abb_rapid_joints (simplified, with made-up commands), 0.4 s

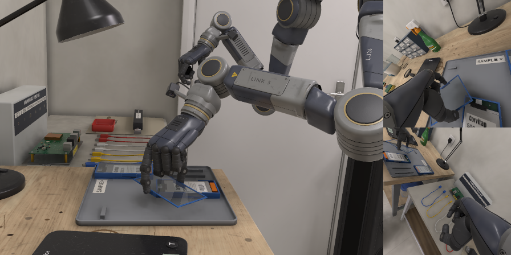R joints 69 24 -30 120 49 -112 -33, 369 -326 1082, 0 0 -100, 91 42 0, 8, tips 18 30 106, 18 63 108, 7 43 74, -10 40 66, -21 39 60. L joints 48 43 -90 97 6 -90 81, 503 204 951, 2 1 -100, -81 -58 -2, 49, tips 15 -2 124, 15 -88 125, 7 -45 63, -10 -43 56, -22 -41 51. Torso joints 711. Base. Camera 578 915 1224, -17 -96 -22, -99 16 6
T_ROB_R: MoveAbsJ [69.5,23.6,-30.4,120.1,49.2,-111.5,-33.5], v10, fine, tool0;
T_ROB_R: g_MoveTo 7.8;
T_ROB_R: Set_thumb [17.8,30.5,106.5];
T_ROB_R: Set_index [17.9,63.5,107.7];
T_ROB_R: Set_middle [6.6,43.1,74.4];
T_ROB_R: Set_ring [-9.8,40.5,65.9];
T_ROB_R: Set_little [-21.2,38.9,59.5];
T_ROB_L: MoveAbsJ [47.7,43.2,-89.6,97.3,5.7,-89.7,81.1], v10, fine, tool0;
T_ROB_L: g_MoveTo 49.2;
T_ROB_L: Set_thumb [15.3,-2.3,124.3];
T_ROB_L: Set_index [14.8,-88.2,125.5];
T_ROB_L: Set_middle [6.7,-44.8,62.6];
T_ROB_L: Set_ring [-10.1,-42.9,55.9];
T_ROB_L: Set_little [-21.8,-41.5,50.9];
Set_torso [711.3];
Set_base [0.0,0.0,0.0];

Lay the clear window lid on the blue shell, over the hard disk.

T_ROB_R: MoveAbsJ [69.6,23.3,-30.5,120.1,48.9,-111.3,-33.8], v10, fine, tool0;
T_ROB_R: g_MoveTo 8.4;
T_ROB_R: Set_thumb [17.8,30.4,106.4];
T_ROB_R: Set_index [17.8,63.2,107.9];
T_ROB_R: Set_middle [6.6,43.2,73.7];
T_ROB_R: Set_little [-20.9,38.9,59.6];
T_ROB_L: MoveAbsJ [59.9,47.9,-99.7,103.9,14.4,-71.8,61.0], v150, fine, tool0;
T_ROB_L: g_MoveTo 34.0;
T_ROB_L: Set_thumb [16.2,-24.5,124.0];
T_ROB_L: Set_index [16.4,-68.6,124.4];
T_ROB_L: Set_ring [-10.2,-43.1,55.8];
T_ROB_L: Set_little [-21.4,-41.5,50.8];
Set_torso [712.6];
